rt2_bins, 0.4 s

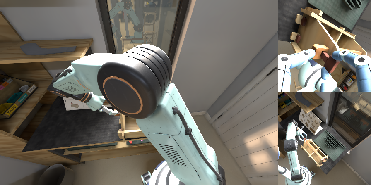R 382 195 250, -11 -61 -79, -29 -74 61, 40, tips 0 -31 147, 21 14 144, -23 14 145. Base. Camera 45 181 696, 65 -25 -72, -37 -93 0

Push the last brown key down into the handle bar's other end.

0 129 133 138 128 128 128 182 128 128 128 131 129 129 125 129 129 128 128 128
